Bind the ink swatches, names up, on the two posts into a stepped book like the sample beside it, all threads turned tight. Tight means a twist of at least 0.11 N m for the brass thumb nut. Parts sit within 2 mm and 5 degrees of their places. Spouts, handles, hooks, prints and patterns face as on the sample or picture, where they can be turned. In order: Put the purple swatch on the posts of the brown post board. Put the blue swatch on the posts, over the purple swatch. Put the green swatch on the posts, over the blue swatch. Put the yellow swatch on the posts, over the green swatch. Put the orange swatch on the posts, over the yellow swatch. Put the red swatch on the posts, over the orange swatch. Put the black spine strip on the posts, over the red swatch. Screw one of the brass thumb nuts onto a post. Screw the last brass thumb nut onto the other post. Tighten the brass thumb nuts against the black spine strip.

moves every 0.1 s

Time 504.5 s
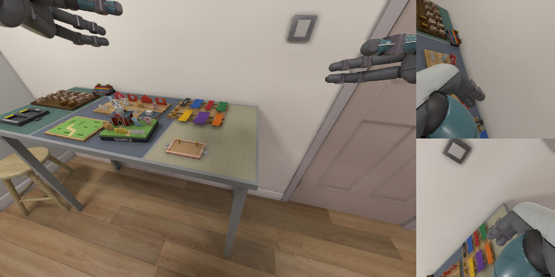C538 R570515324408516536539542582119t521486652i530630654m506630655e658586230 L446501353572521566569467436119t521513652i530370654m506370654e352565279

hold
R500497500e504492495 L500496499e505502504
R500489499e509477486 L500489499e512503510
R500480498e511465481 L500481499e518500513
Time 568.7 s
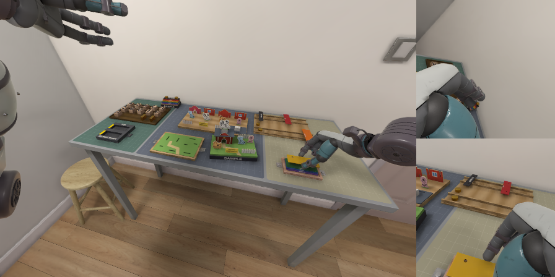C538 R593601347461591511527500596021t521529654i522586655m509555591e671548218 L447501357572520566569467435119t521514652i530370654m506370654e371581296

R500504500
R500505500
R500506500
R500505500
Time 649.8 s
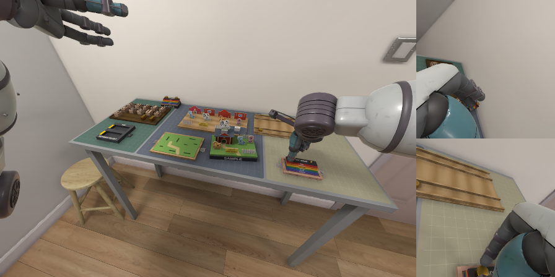C538 R584601351498600501579501562005t521539653i524575655m509554585e653519262 L447501357572520566569467436119t521514652i530370654m506370654e370581295

R499500500499536498500
R500500500499522498500e481497524
R499500500499509498500
hold
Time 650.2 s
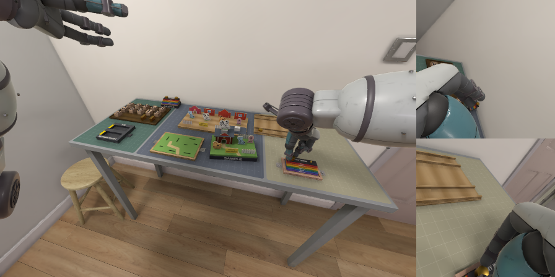C538 R584601351500600501593500538005t521539653i524575655m509554585e646518272 L447501357572520566569467435119t521514652i530370654m506370654e370581295

Rt502504499m500500499
R500500500
Rt501502500i500498500
Rt499500500i500501500m500500501
Rt499499500
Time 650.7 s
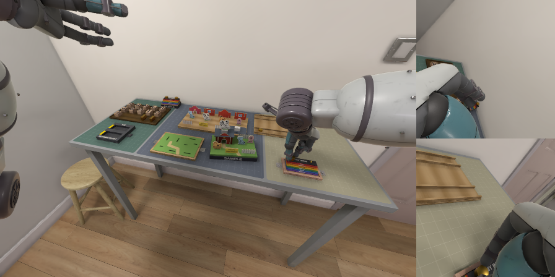C538 R584601351500600500593500538007t521539653i524577656m509555585e646518272 L447501357572520566569467435119t521514652i530370654m506370654e370581295

hold
Rt500499500i500501500
Rt500498500i500502500
Rt500494500i499506500m500500501
Ri499506499m500500503
hold
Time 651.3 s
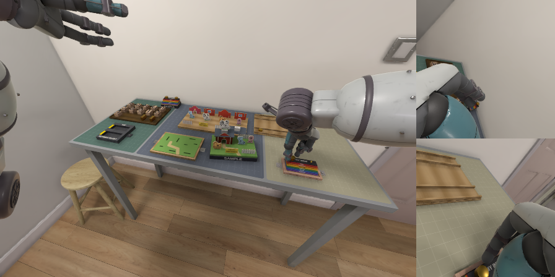C538 R584601351500600500593500538015t521533653i523582655m509554587e646518272 L447501357572520566569467435119t521514652i530370654m506370654e370581295

Rt501500500m500500503
Ri499500500m500500503
Ri500499500
R500495500500495500500i500499500m500500503
R500488500500487500500
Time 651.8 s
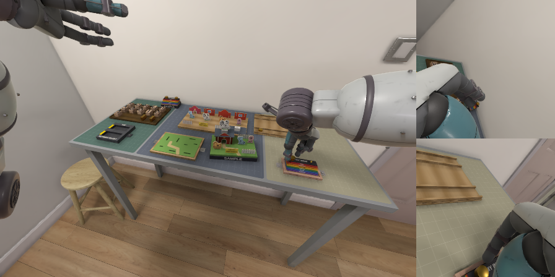C538 R584600351500600500591500541015t522533653i523583655m509554591e646518271 L447501357572520566569467435119t521514652i530370654m506370654e370581295

R500489500500474501500
R500495499500462501500e524500464
R501499499500456501500e527505458
R501500500500454501500
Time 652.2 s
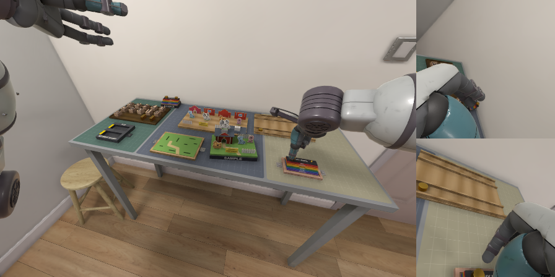C538 R584597351501600499560500580015t522533653i523583655m509554592e655518258 L447501357572520566569467435119t521514652i530370654m506370654e370581295

R501501500500455501500e524509457
R500502499500457502500
R500500500500460502500e515504468
R501501500500463502500
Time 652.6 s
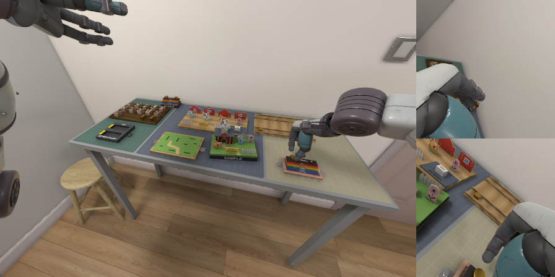C538 R584597351502600499500501600015t522533653i523583655m509554592e663521243 L447501357572520566569467435119t521514652i530370654m506370654e370580295

R501501500500466502500e506502485
R500501500500468502500
R500500500500469502500
R500501500499470502500
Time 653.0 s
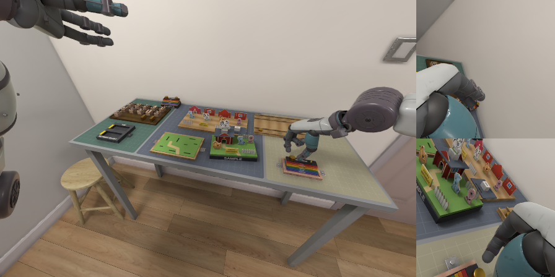C538 R584597351501600500452500588015t522533653i523583655m509554592e665522239 L447501357572520566569467435119t521514652i530370654m506370654e370581295

R500499504499476501500
R498496510500483501500
R495496516500488501500
R494497521499490501500
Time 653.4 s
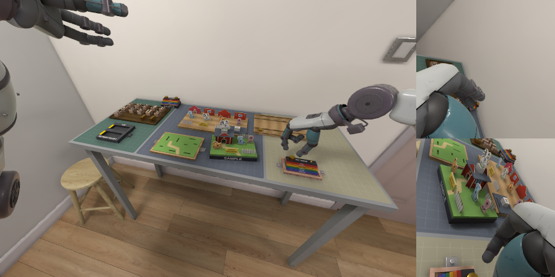C538 R583596355501600500429500571015t522533653i523583655m509554592e663524244 L447501357572520566569467435119t521514652i530370654m506370654e370581295

R493497529499490501500
R491498537500490500500e482499536
R489499542500491500500
R489499544500491500500
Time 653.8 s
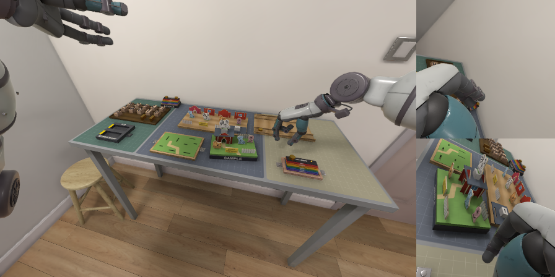C538 R580594370500600499419500559015t522533653i523583655m509554592e655524260 L447501357572521566569467436119t521514652i530370654m506370654e370580296

R489500545501490500500e472506543
R489501545501490500500
R489503545501490500500
R489507544500490499500e463512542
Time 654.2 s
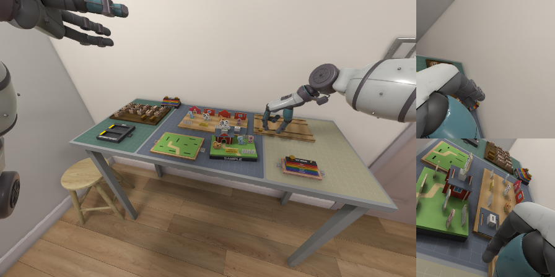C538 R575595390500600500411500546015t522533653i523583655m509554592e642530279 L447502357572521566569467436119t521514652i530370654m506370654e370581295

R490507540500491499500e463511538
R491507532501491500500e467512532
R494509522501490500500e472510524
R497510513501490499500e478510518
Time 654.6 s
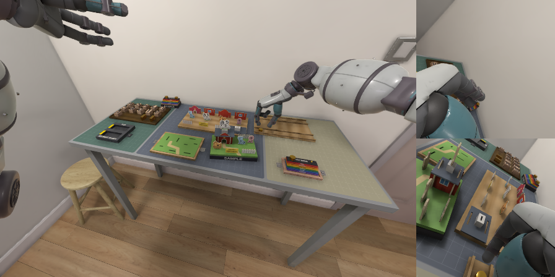C538 R571599404499600499405500532015t522533653i523583655m509554592e627534293 L447501357572521566569467436119t521514652i530370654m506370654e370580295

R499508507501493499500e487508510
hold
hold
R500499499500500500500
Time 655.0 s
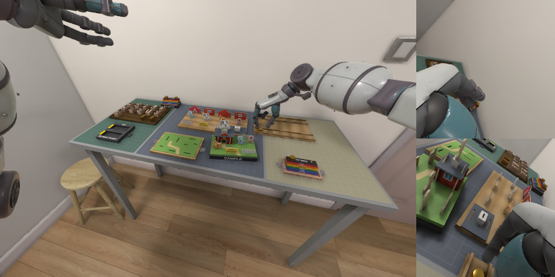C538 R571601406500600500403500526015t522533653i523583655m509554592e624537296 L447501357572520566569467435119t521514652i530370654m506370654e370581295

hold
hold
R500505501
R500511502
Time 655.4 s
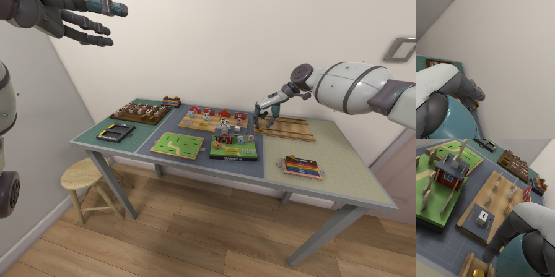C538 R571602406500600500403500526015t522533653i523583655m509554592e624537296 L447501357572520566569467435119t521514652i530370654m506370654e370581295

R500514501
R500512501
R500508500
hold
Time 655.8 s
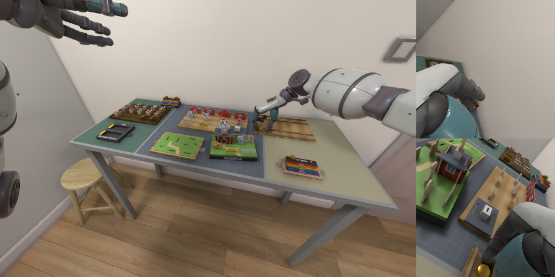C538 R571607406500600500403500526015t522533653i523583655m509554592e623540296 L447501357572520566569467435119t521514652i530370654m506370654e370581295

hold
Rt500502500i500498500
Rt500505500i501495500
Ri501492500
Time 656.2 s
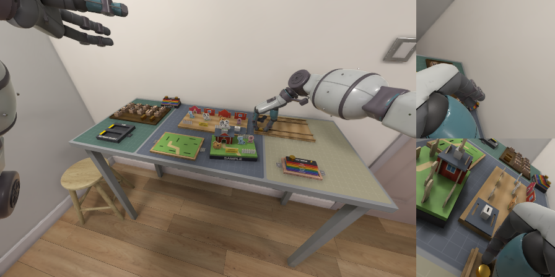C538 R571607406500600500403500526010t522536653i523580655m509554592e623540296 L447501357572520566569467435119t521514652i530370654m506370654e370581295

Rt499504500i500495500
Rt499504500i500495500
Rt500501500i500499500
Rt501504499i501495499m500500498
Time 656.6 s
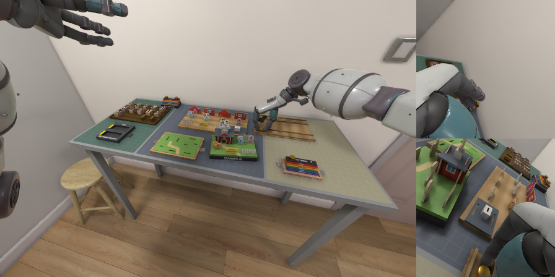C538 R571607406500600500403500526007t521538654i523577655m509554592e623540296 L447501357572520566569467435119t521514652i530370654m506370654e370581295

Ri501495498m500499496
R500500500t501506499i501493499
R500497500i501494499m500500496
R500493500m500500496
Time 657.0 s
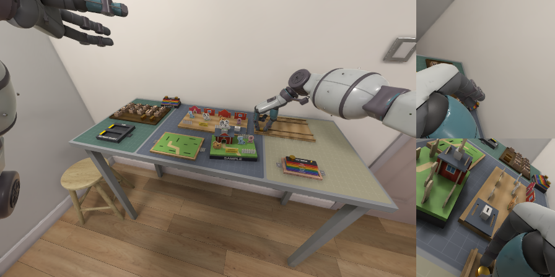C538 R571606406500600500403500526005t521539654i524575655m509554587e623540296 L447501357572520566569467435119t521514652i530370654m506370654e370581295

R500490500t501505499i501496499
R500487499500498500500t500504499i500496499m500501498e499492501
R503482495500491500500t501504499e497489501
R506478488500484500500
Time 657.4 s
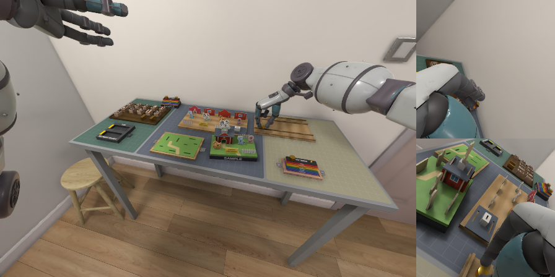C538 R572599405500600500401500517006t522539654i524575655m509555584e623537296 L447501357572520566569467435119t521514652i530370654m506370654e370581295

R512478476500481500500m500500501
R518483465499481500500
R523487458499481500500e525494479
R524491455499481500500e526494478
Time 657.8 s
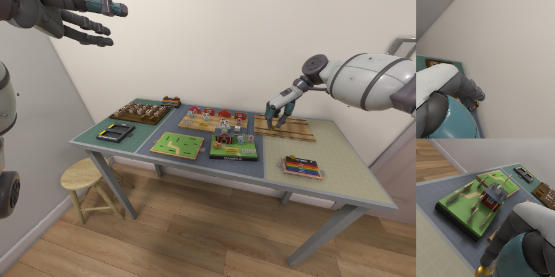C538 R580592389501600501401501489006t522539654i524575655m509555585e630534291 L447501357572520566569467435119t521514652i530370654m506370654e370581295

R524495453499481500500t501505498m500500499e527497475
R524498453498480501500i501495498e524499477
R524501453498480500500m500500498e523501476
R524504453498481500500t500505499e523502474
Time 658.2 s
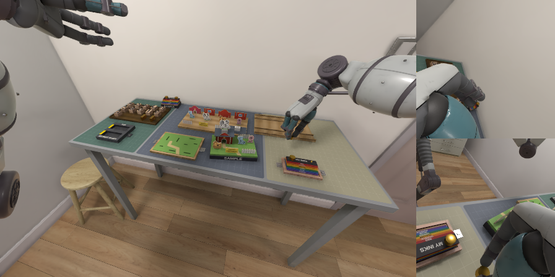C538 R590592369500600501408501461006t522539653i524575655m509555584e642533279 L447501357572520566569467435119t521514652i530370654m506370654e370581295

R524505453499481500500e522503475
R523507455499480500500e519504477
R519509462498481500500e514503481
R515510471498481500500e508503489
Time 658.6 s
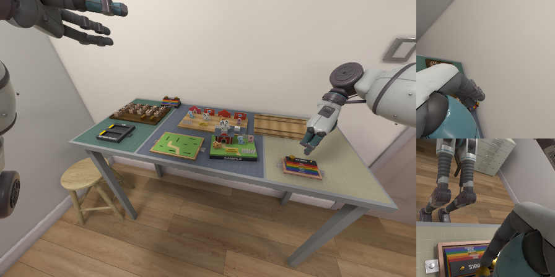C538 R599595351500600501423501436006t522539653i524575655m509555583e651534269 L447501357572520566569467435119t521514652i530370654m506370654e370581296

R510511480498480500500e502504497
R506511488498480500500e497503504
R502507495499481499500e493501510
R501503498499480499500e491498512
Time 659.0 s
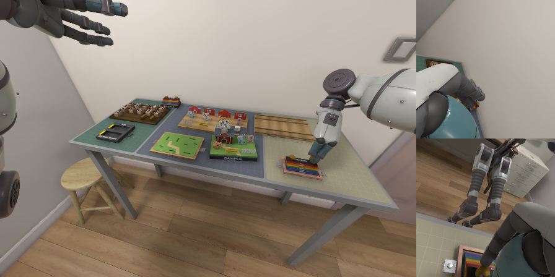C538 R601598347500600500445500417006t522539653i524575655m509555583e650535269 L447501357572521566569467435119t521514652i530370654m506370654e370580295

R500500499499474500500e488495516
R499499500500471500500e486482517
R499500501500474499500e487474513
R500498500500480499500e490480510
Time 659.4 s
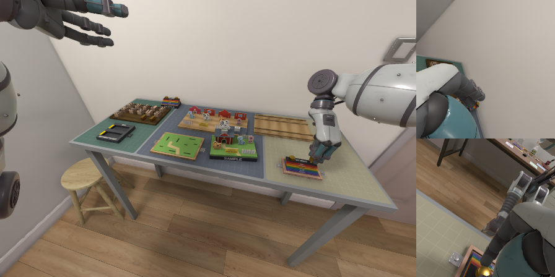C538 R601599347500600500481500402006t522539653i524575655m509555583e645529275 L447502358572520566569467435119t521514652i530370654m506370654e370581295

R500500499500489499500
Rt501505499i500496499
Ri500497499m500500501
hold
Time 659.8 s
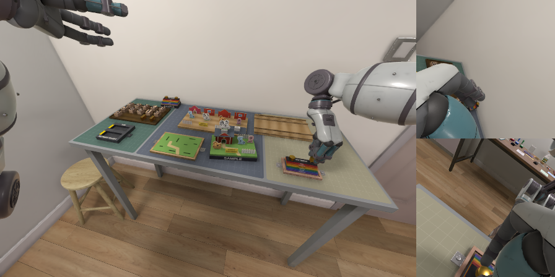C538 R601598347500600500487500401006t522539653i524575655m509555584e644527276 L447501357572520566569467435119t521514652i530370654m506370654e370581295

hold
R500500500m500500501
R501501500
R501502500
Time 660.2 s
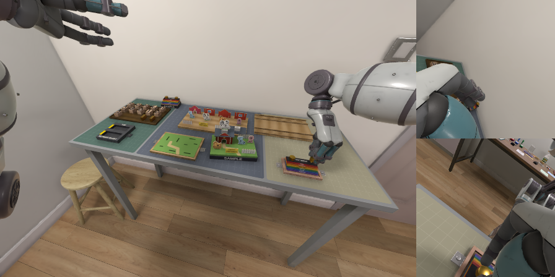C538 R601599347500600500487500401006t522539653i524576655m509555585e644527276 L447501357572520566569467435119t521514652i530370654m506370654e370581295

R501503500
R500503500
R500502500
R500502501
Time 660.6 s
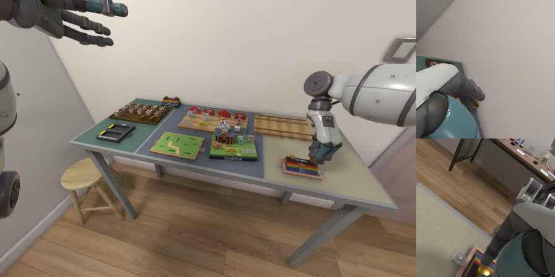C538 R601600347500600500487500401006t522539653i524576655m509555585e644528276 L447501357572520566569467435119t521514652i530370654m506370654e370581295

hold
R500502500
hold
hold
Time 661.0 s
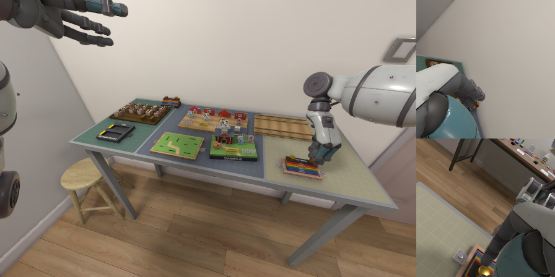C538 R601600347500600500487500401006t522539653i524576655m509555585e644528276 L447501357572520566569467435119t521514652i530370654m506370654e370581295

R500500500499502500500
R499500500499514500500e503500496
R499501501500528500500
R500501500501541500500e517504479
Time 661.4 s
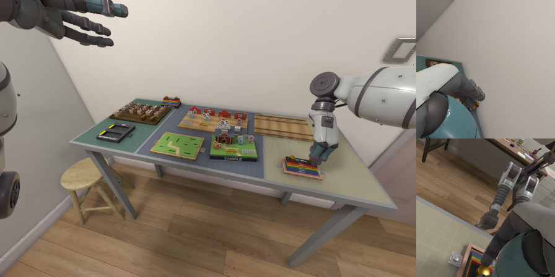C538 R601601347501600500459500409006t522539653i524576655m509555585e646529274 L447502357572520566569467435119t521514652i530370654m506370654e370581295

R500502499501550500500
R500501500500554501500e527504461
R500501500501555501500
R500501500501555501500e529501450
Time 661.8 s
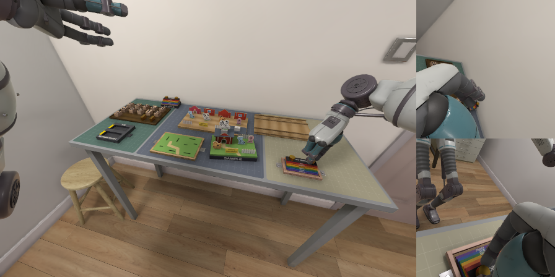C538 R601601347502600499405501468006t522539653i524576655m509555585e656530260 L447501357572520566569467435119t521514652i530370654m506370654e370581295

R500501500501555501500
R500501500501551501500i501495499e523499450
R500501500502548501500
R500501500502543500500m500500499e513496462
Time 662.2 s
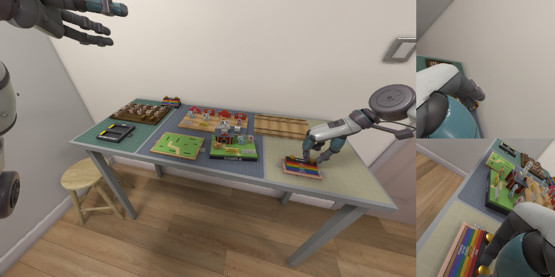C538 R601601347501600499409501541006t522539653i524575655m509555585e665529240 L447501357572520566569467435119t521514652i530370654m506370654e370581295

R500501499501537500500
R500501500501533500500
R500502500501532500500e505495480
R500501500501531499500
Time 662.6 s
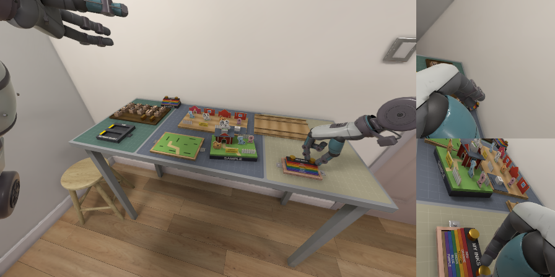C538 R601600347500600498441501580006t522539653i524575655m509555584e668527230 L447501357572520566569467435119t521514652i530370654m506370654e370580295

R499501500501529499500e503502490
R499501500501529499500e503509493
R500501500501531499500
R500501500501532499500
